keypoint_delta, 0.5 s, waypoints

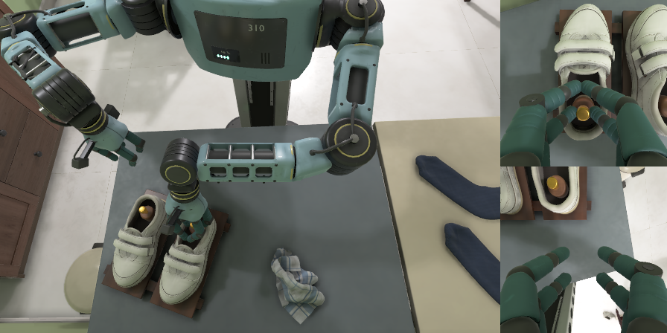R -332 594 296, 0 100 0, -95 0 30, 32, tips 19 -24 131, 19 24 131, -19 24 131, -19 -24 131. L -185 675 126, -13 91 -40, -95 0 30, 0, tips 18 4 131, 19 -9 130, -19 -15 131, -19 14 131. Base. Camera 795, -6 92 39, 100 6 0

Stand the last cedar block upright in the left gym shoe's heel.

R493495502504499499495499502t500500500i500500500m500500500r500500500 L501506500t500499499i500503499m500505498r500494498 B500500500
